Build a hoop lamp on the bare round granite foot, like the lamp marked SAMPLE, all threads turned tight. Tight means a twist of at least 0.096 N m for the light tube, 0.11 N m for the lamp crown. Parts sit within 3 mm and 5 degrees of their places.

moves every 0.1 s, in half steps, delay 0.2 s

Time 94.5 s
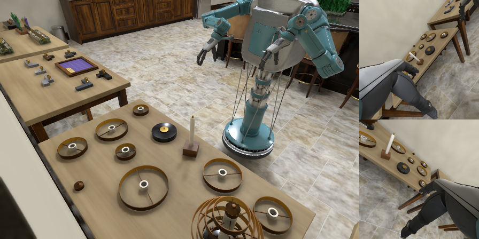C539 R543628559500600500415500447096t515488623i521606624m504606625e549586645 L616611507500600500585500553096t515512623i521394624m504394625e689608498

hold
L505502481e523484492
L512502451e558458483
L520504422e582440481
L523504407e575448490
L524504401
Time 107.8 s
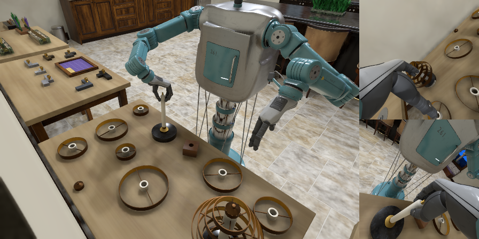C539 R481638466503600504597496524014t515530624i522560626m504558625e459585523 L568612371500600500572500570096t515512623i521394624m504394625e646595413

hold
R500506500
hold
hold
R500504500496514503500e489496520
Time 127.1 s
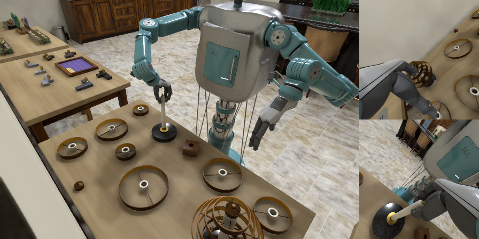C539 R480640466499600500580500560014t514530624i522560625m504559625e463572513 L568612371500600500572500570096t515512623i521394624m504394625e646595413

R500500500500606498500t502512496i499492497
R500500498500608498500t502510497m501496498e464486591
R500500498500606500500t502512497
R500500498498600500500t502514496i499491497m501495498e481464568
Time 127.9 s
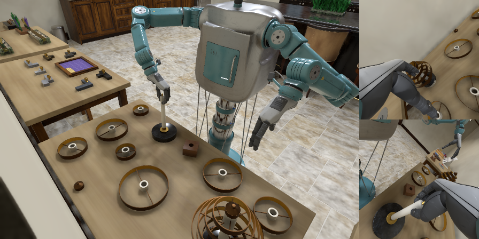C539 R480640465499600501561501421014t515530624i521560625m504559625e449561545 L568612371500600500572500570096t515512623i521394624m504394625e646595413

R500500500500544500500
R500502500500542498500t502510497i500493497m500496498e502488502 Le500500500
R502502502502552498500e489554530
R500502500502570500500t502511497
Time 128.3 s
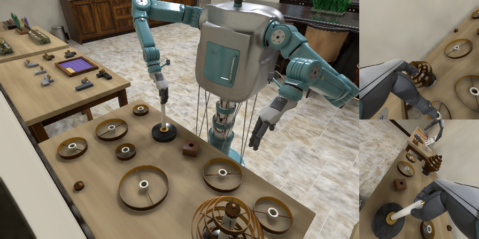C539 R481640465500600500532500405014t514530624i521560625m504559625e450552544 L569612370500600500572500570096t515512623i521394624m504394625e646595413

R498502500500584502500t503513496i499492497m500495498
R498500498498596502500t503514496i499490497m500494498
R496500499498604500500
R496500499498608500500e517542430
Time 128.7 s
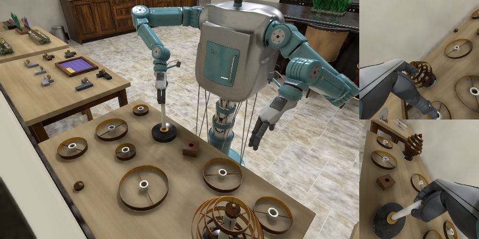C539 R481640465500600501485501401014t514530624i522560625m504559625e448564548 L568612371500600500572500570096t515512623i521394624m504394625e646595414

R498500500500610500500t503514496
R498500500500610502500e534532407
R498500500502610502500
R498500502502608500500e545516414
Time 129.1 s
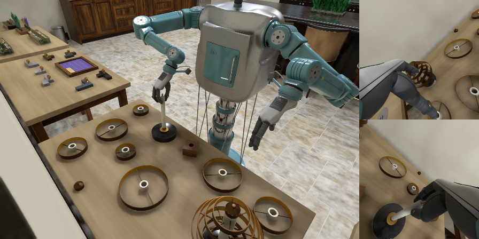C539 R480640465501600499420500441014t515530624i522560625m504558625e451574536 L568612371500600500572500570096t515512623i521394624m504394625e646595413

R500502502502608500500e543480416
R500502502502608502500e544454420
R500500502500602502500e540462437
R500500502500564502500
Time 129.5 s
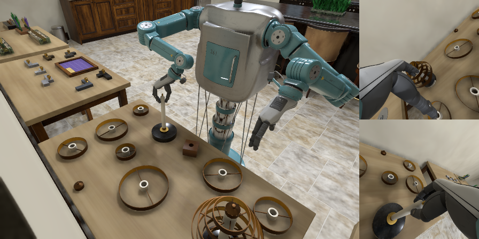C539 R480640465500600500403500525014t515530624i522559625m504558625e462573514 L568612371500600500572500570096t515512623i521394624m504394625e646595413

R500500500500524500500
Rt503512497i499492497m501496498
Rt503510498i499493498
hold
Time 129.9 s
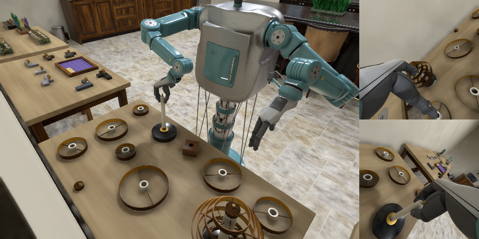C539 R480640465500600500414500552014t515530624i522559625m504558625e465571510 L568612371500600500572500570096t515512623i521394624m504394625e646595413

Rt501505499i499497499m500498499
Rt499500500i500499500m499500500
R500500500500490500500t500499500i500501500m500501500
R500500500500476500500t500499500i500501500m500502500e495486505
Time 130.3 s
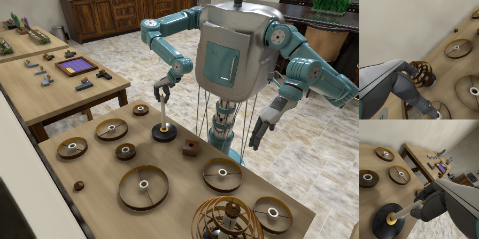C539 R480640465500600500414500552016t515529624i521560625m504559625e465571510 L568612371500600500572500570096t515512623i521394624m504394625e646595413

R500500500500452500500t500498500i500502500m500502500
R500500500500424500500t500498500i500503500m500503500
R500500500500406500500t500495500i500507500m500508500e468464542
R500500500500400500500t500496500
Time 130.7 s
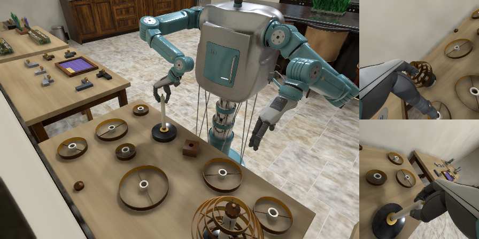C539 R480640465500600500402500520020t515527625i521563625m504561625e462568513 L568612370500600500572500570096t515512623i521394624m504394625e646595413

R502500500500398500500t500499500e465464560
R502500500500398498500
R502500500500400498500e467466574
R500500500500400500500
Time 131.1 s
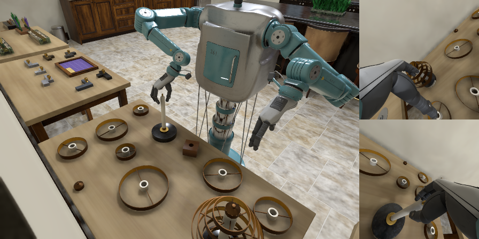C539 R480640465500600500415500448029t515524625i521569625m504569625e455560525 L568612370500600500572500570096t515512623i521394624m504394625e646595414

R500500500500400500500
R500500500500402498500e480496576
R500500500500406498500e487494557
R500500500500412498500
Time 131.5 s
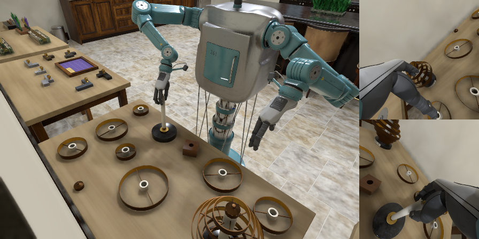C539 R481640465500600500472500404029t515525625i521569625m504569625e450556541 L568612371500600500572500570096t515512623i521394624m504394625e646595413

R502502500500418498500
R499496496500442500500
R497496496498468500500e527446457
R498498498498482500500e506490489
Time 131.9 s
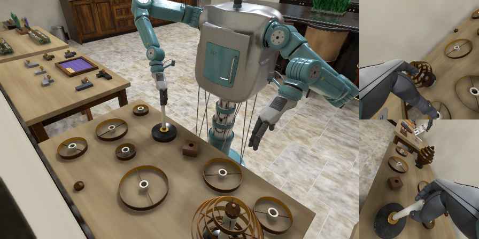C539 R481641466500600501525501403029t515525625i521569625m504569625e452548541 L568612371500600500572500570096t515512623i521394624m504394625e646595413

R498500500500484500500e491518509
R500502500500484500500
R504500499500482500500
R502500502500482500500
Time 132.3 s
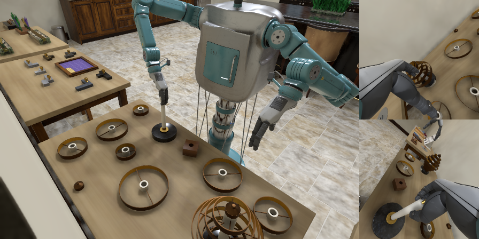C539 R480640465500600500540500408029t515525625i521569625m504569625e453545538 L568613371500600500572500570096t515512623i521394624m504394625e646595413

R500500502500482500500
R500500500500482500500
R500500498500482500500e491540518
R500500500500484500500
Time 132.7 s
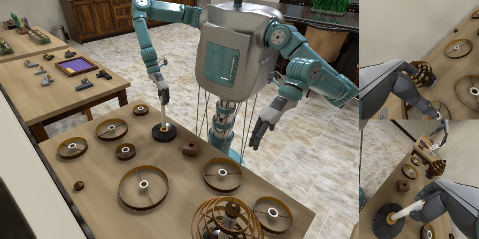C539 R481640465500600500551500414029t515525625i521569625m504569625e450554543 L568612371500600500572500570096t515512623i521394624m504394625e646595413

R500500500500480500500e495538509
R500500500500454500500e497562505
R498502502500424500500
R498502502500406500500
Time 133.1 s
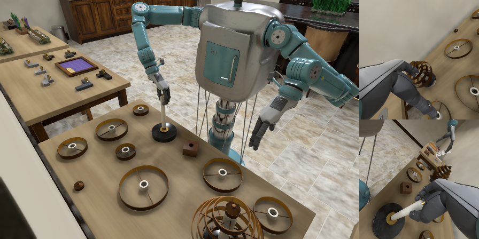C539 R481640465500600500568500427029t515525625i521569625m504569625e449564545 L568612371500600500572500570096t515512623i521394624m504394625e646595414

R502500500500400500500
R502498500500430500500e517512443
R502500500500470500500
R500500502
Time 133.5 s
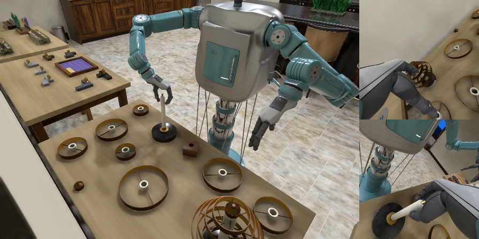C539 R481640465500600500598500480029t515525625i521569625m504569625e452572534 L568613370500600500572500570096t515512623i521394624m504394625e646595414

hold
R498500500
hold
Rt500503500i500498500m500498500
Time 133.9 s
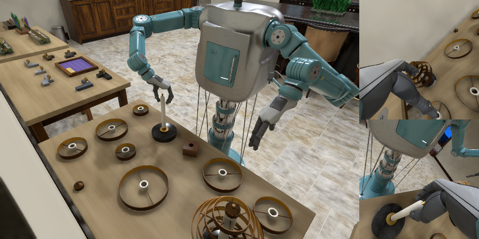C539 R481640466500600500599500483029t515525625i521569625m504569625e452572534 L568612371500600500572500570096t515512623i521394624m504394625e646595414

Rt500507500i500495500m500495500
Ri500495500m500495500
R498500500t500506500i500494500m500495500
Rt500500499i500494500m500495500
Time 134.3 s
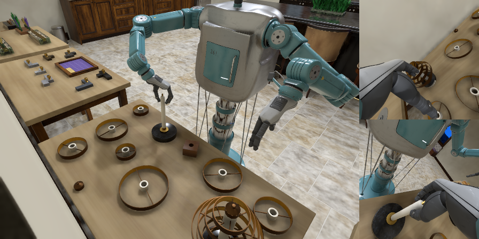C539 R481640466500600500598500483022t515528625i521566626m504566625e452572534 L568612371500600500572500570096t515512623i521394624m504394625e646595414

Ri500494500m500495500
R502500500500502500500i500499500m500494500
R500500500t501506499i499496499m500499499
Rt501513497i499494497m500499498
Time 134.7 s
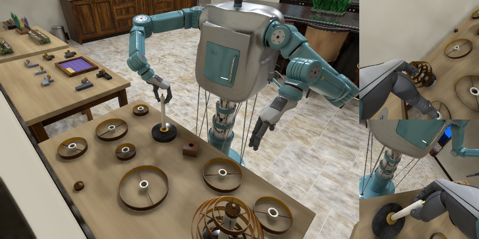C539 R481640466500600500598500482017t515528624i522561626m504560626e452572534 L568612371500600500572500570096t515512623i521394624m504394625e646595414

Rt501515497i499492497m500499498
R500500500500504500500t501512497
R500500500500536500500m500497499
R500500500500576500500e483480555
